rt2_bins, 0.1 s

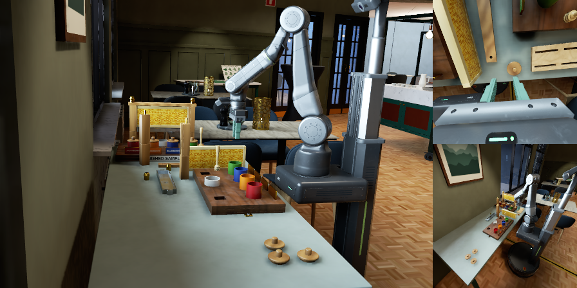R 313 -259 130, 0 1 -100, -3 -100 -1, 36. Base. Camera 820 1559 503, -22 -95 -22, -98 21 4

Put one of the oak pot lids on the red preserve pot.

0 127 121 113 128 128 128 173 128 128 128
